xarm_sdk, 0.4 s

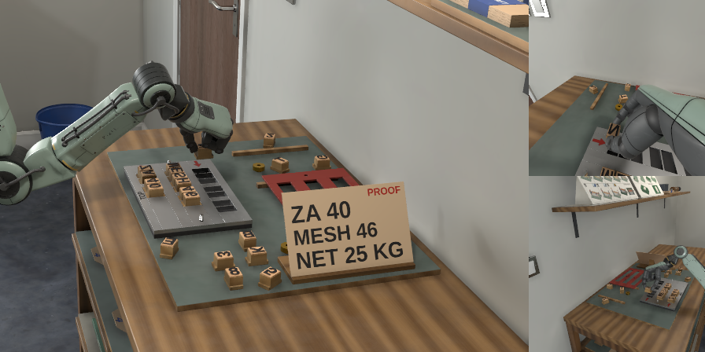R 581 -67 91, 16 48 -86, 96 -27 3, 13, tips 20 33 148, 21 77 150, 8 54 76, -13 52 67. Base. Camera -223 -1646 819, 47 78 -41, 87 -50 5
arm.set_servo_cartesian([581.4, -67.0, 91.4, 178.2, -30.5, 75.4])
arm.set_gripper_position(99)
arm.move_thumb(19.7, 32.7, 148.4)
arm.move_index(20.6, 76.7, 150.1)
arm.move_middle(8.3, 53.8, 75.8)
arm.move_ring(-13.4, 51.7, 67.3)
base.move(0.0, 0.0, 0.0)

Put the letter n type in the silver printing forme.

arm.set_servo_cartesian([575.1, -69.6, 84.3, 179.1, -30.3, 76.5])
arm.set_gripper_position(0)
arm.move_thumb(20.7, 40.8, 146.4)
arm.move_index(21.6, 68.8, 148.1)
arm.move_middle(8.2, 53.8, 75.8)
arm.move_ring(-13.4, 51.2, 67.4)
